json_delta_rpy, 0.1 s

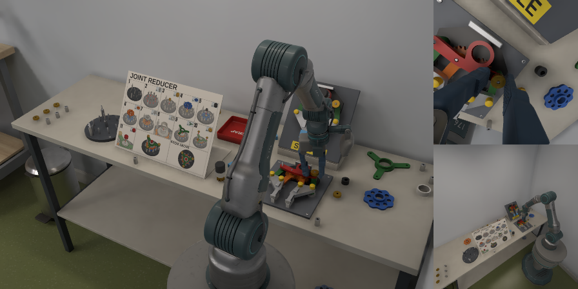R 516 46 909, 5 -9 -99, 49 -86 10, 32. Base. Camera -572 -524 1911, 59 56 -59, 66 -75 -5

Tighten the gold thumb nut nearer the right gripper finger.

{"arm": {"position": {"x": 2.5, "y": 1.3, "z": 0.0}, "rotation": {"roll": 0.0, "pitch": 0.0, "yaw": 11.5}}}
